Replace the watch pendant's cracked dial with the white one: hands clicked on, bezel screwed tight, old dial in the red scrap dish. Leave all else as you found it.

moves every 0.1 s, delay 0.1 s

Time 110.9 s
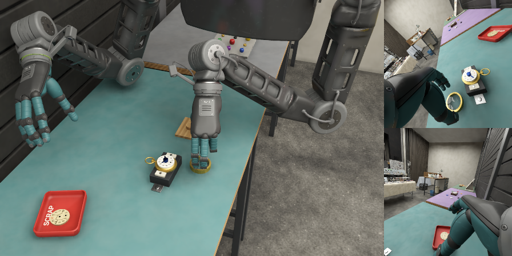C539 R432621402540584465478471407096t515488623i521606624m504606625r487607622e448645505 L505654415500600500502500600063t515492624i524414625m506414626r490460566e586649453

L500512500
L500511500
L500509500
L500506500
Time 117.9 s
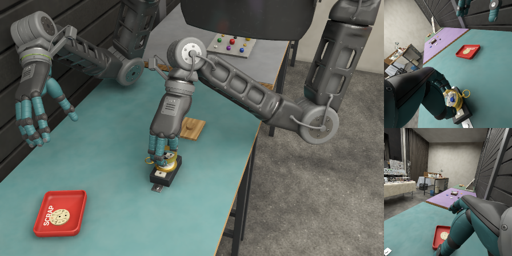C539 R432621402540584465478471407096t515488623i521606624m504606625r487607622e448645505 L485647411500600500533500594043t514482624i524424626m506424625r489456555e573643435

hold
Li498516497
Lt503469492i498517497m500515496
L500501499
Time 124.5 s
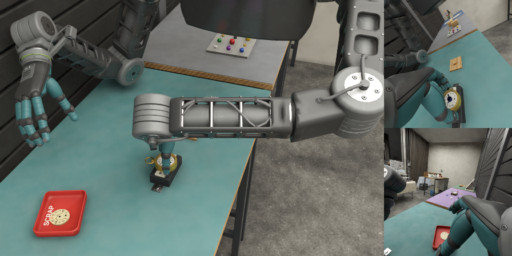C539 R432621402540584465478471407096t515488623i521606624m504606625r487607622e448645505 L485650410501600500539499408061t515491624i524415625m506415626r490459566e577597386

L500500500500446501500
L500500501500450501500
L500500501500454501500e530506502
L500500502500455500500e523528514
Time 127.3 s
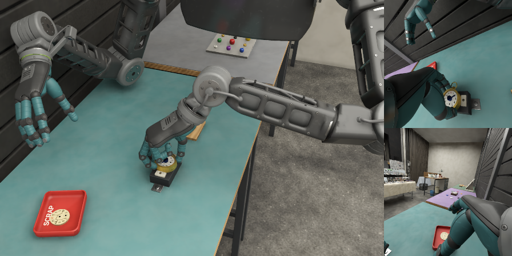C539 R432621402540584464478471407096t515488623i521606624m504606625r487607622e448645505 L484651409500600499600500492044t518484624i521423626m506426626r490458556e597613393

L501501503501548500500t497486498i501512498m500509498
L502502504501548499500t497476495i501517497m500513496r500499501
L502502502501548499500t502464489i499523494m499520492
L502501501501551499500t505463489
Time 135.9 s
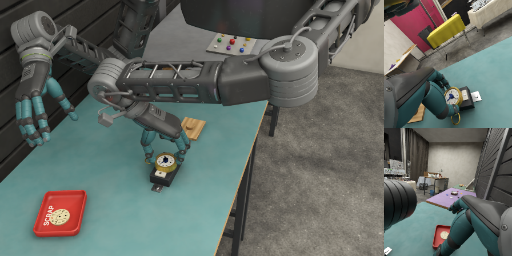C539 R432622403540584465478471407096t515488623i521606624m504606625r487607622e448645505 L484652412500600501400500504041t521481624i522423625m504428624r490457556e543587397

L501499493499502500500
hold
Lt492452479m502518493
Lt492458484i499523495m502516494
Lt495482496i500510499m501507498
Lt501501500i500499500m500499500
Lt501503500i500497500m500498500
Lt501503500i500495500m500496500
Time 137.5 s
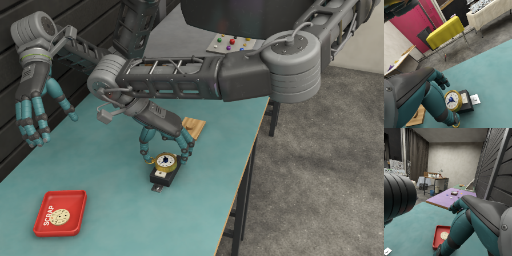C539 R432621402540584465478471407096t515488623i521606624m504606625r487607622e448645505 L485647411500600500400500505070t516496624i524411626m506411625r490460565e544581395

L516469508497479512500e532486478
L525474512496468518500e547479472
L530479514498462522500e561479471
L531482515501461524500e569492476
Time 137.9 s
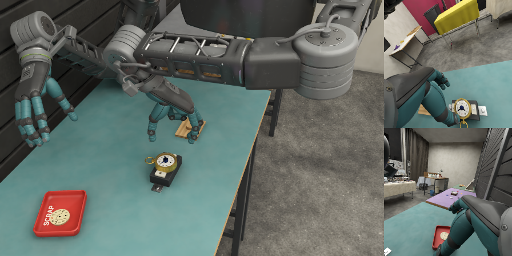C539 R432621402540584464478471407096t515488623i521606624m504606625r487607622e448645505 L492634414479597490407477470070t515496624i524411625m506411625r490460566e563573384

L529484515504465525500e573502483
L526486514506469524500
L520489511506476519500
L514492507505484514500
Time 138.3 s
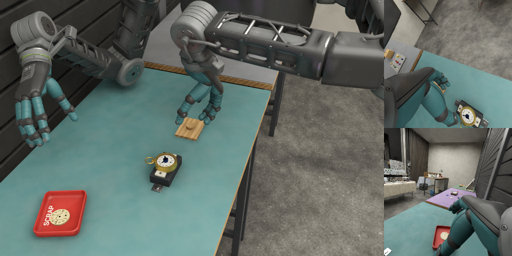C539 R432621402541584464478471407096t515488623i521606624m504606625r487607622e448645505 L504626420452585477450452428070t515496624i524411625m506411625r490460566e592575379

L507495504503491508500
hold
hold
hold
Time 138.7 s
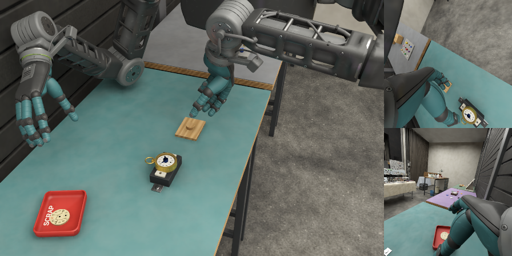C539 R432621402540584465478471407096t515488623i521606624m504606625r487607622e448645505 L506625421448582475459451423070t515496624i524411625m506411625r490460566e598576380

hold
hold
L500501499
hold
hold
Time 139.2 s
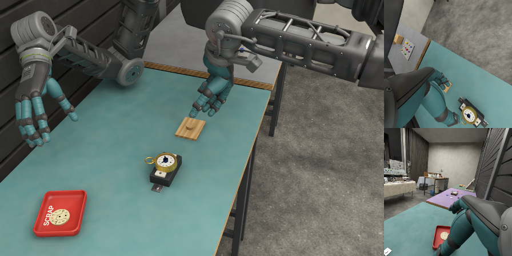C539 R432621402540584465478471407096t515488623i521606624m504606625r487607622e448645505 L506625421448582476459451423070t515496624i524411625m506411625r490460566e598576380

hold
hold
hold
hold
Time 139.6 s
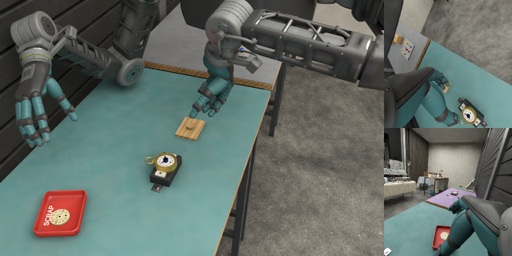C539 R432621402540584465478471407096t515488623i521606624m504606625r487607622e448645505 L506625421448582476459451423070t515496624i524411625m506411625r490460566e598576380

hold
hold
hold
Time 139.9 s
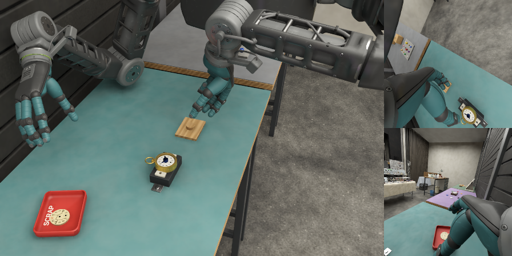C539 R432621402540584465478471407096t515488623i521606624m504606625r487607622e448645505 L506625421448582476459451423070t515496624i524411625m506411625r490460566e598576380

hold
hold
hold
hold
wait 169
done
